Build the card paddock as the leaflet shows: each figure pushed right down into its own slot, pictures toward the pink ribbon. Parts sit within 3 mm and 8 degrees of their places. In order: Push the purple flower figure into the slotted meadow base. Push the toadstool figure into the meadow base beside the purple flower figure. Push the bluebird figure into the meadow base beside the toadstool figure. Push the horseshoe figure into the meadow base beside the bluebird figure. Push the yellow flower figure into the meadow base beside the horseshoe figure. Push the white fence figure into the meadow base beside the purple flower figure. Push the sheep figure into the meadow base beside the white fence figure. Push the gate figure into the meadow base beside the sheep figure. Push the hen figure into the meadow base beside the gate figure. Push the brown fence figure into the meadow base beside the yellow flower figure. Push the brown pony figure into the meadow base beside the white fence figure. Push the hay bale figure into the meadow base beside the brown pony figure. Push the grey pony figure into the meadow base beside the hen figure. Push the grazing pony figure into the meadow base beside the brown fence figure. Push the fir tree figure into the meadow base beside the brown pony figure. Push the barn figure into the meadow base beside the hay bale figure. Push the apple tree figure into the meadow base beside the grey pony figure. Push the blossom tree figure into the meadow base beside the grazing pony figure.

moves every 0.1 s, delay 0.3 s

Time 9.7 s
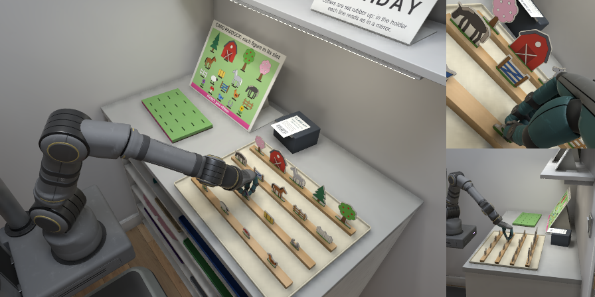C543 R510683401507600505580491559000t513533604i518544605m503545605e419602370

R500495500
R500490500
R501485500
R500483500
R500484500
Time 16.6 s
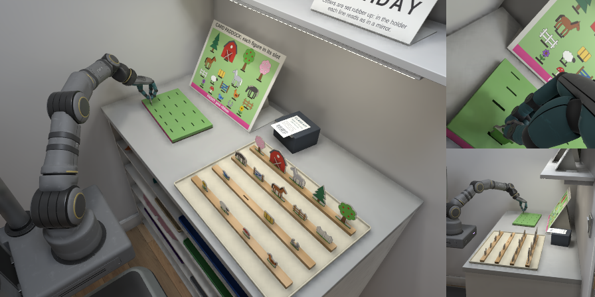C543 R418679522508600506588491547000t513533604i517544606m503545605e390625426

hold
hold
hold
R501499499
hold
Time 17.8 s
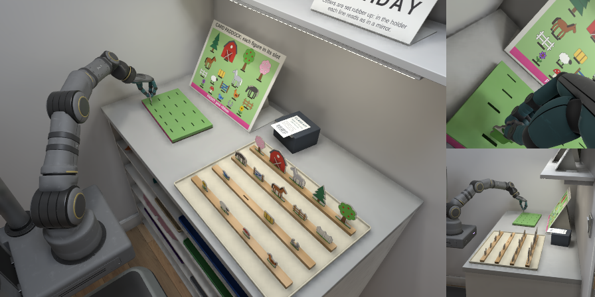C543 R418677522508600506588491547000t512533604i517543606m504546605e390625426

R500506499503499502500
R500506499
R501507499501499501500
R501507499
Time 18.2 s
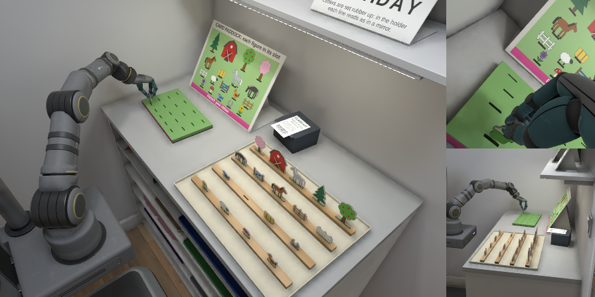C543 R418678522507600507588491547000t512533604i517543606m504546605e390624426

R501507499
R501499499
R500499500
hold
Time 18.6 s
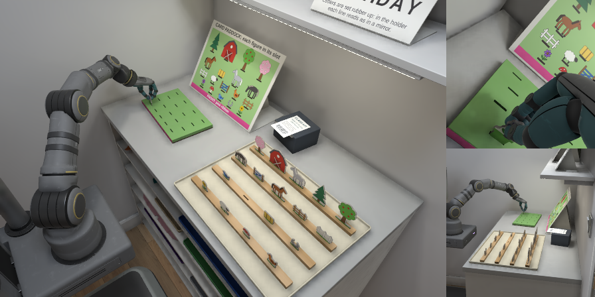C543 R418680522505599509587491548000t512534604i517543606m504546605e391623425

hold
hold
hold
R501494499
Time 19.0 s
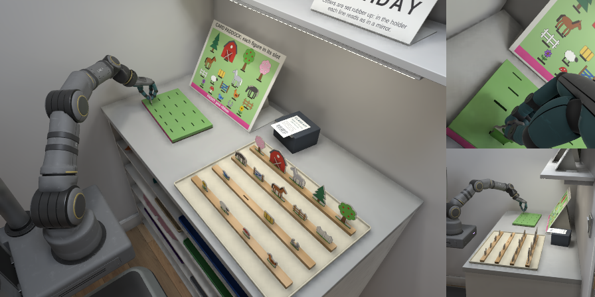C543 R418680522505599509587491548000t512534604i517543606m504546605e391623425

R501489499
R501488499
hold
Rt503512496m500495498
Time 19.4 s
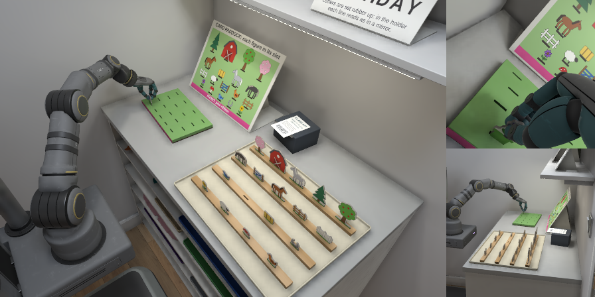C543 R418679522505599509587491548000t512534604i517543606m504546605e391623425

hold
hold
R500501500500501499500
R500503500501503498500
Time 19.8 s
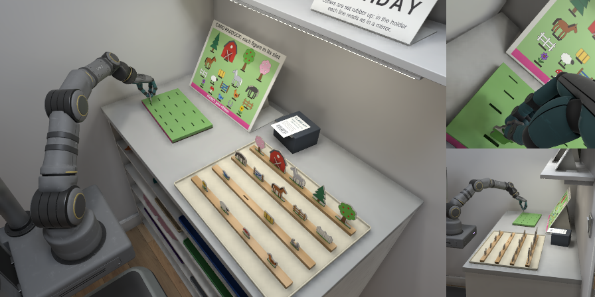C543 R418677522505599509587491548000t512533604i517543606m504545605e391623424

R500505500501505497500
R500506500501506497500
R499507500
R500507500500503498500
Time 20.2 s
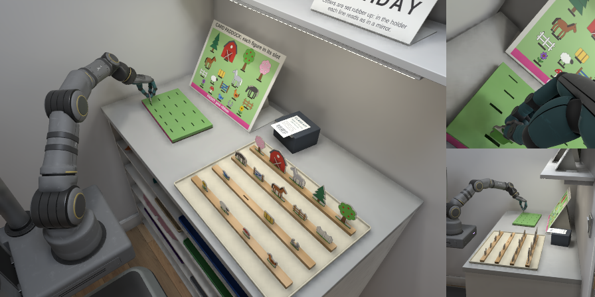C543 R418678522507599509588490547000t513533604i517543606m504545605e390623425

R501507500500501499500
R501507499
R501507499
R501507499
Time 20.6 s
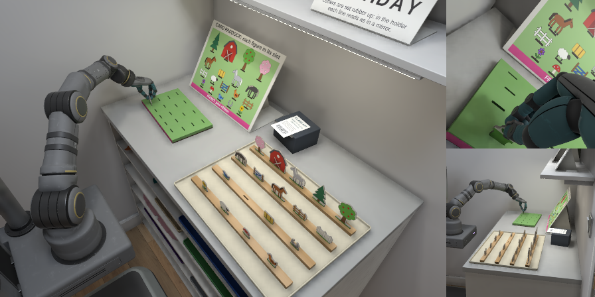C543 R418681522510599509590487542000t513533604i517543606m504545605e388626426

hold
hold
hold
Rt502509497i500493498m500497499
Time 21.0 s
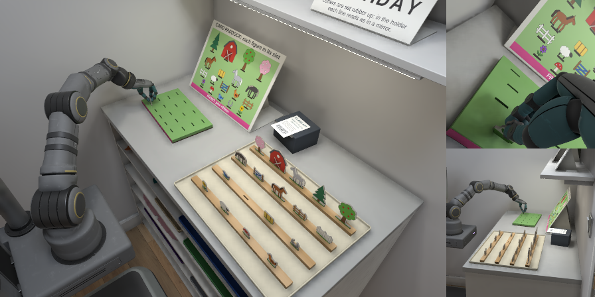C543 R418683522510599509590487542000t513533604i517543606m504545605e388626427

Rt501503499i500498499m500499499
Rt500499500i500501500m500501500
R500500500t500499500i500503500m500501500
Rt500499500i500503500m500502500
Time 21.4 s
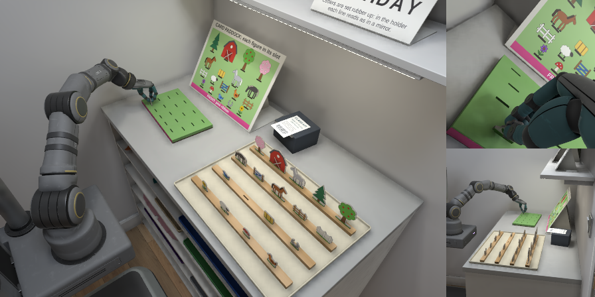C543 R418683522510599509590487542000t513533604i518544606m504545605e388626427

Rt500498500i500507501m500503500
Rt500494499i500511499m500506500
Rt500494500i500512499m500506500
Rt500497500i500508499
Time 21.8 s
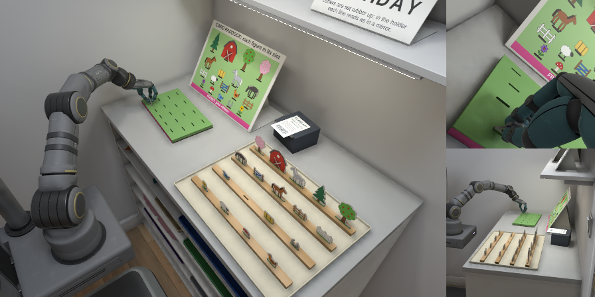C543 R418683522510599509590487542003t512530605i517544606m504547605e388626427

Ri500503500
R501498499i500499500
R501495499
R501491499
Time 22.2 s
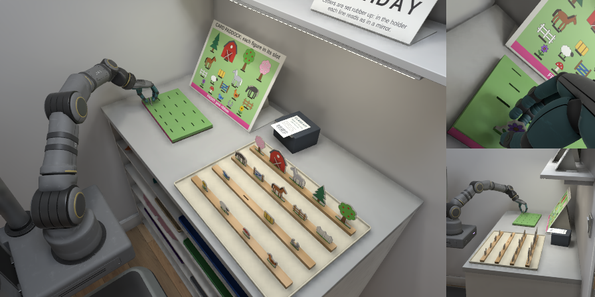C543 R418683522510599509590487542016t512525604i517555605m504553605e388626427

R501485499
R502480498
R509478494
R518480487500499500500
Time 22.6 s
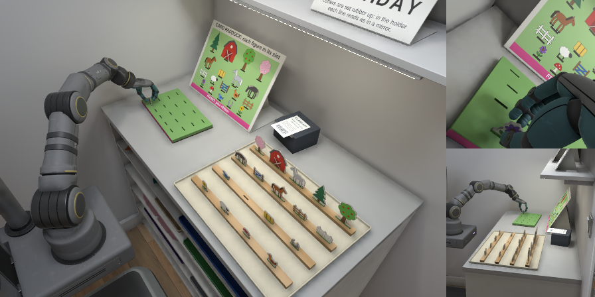C543 R418681522510599509590487542015t512525604i517553605m504553605e388626426

R533485476
R544489467499498500500
R552493461
R555494459499498501500
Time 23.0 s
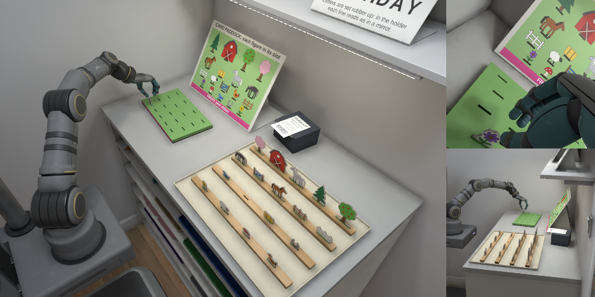C543 R421675520510599509590487543015t512525604i517553605m504553605e389623424

R556495458
R557494457499498500500
R556494457499498500500
R556494457
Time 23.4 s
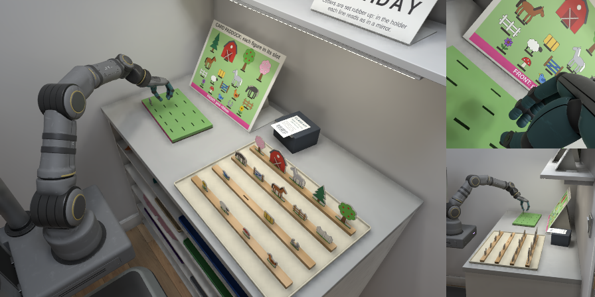C543 R438672508509599509589488545015t512525604i517553605m504553605e395613416

R554495455500498501500
R554495454499498500500
R551494452
R550494450499498500500
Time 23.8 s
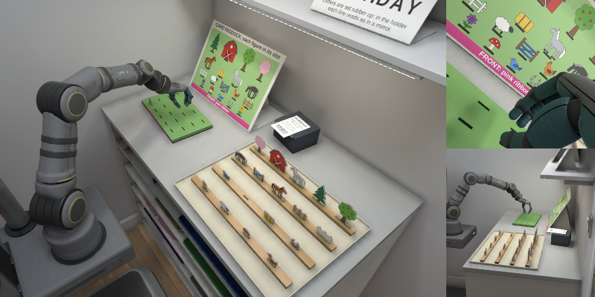C543 R457671494509599508588488547015t512525604i517553605m504553605e400607407

R547494447
R544495445500498500500
R540496443500498500500
R537497441499498500500
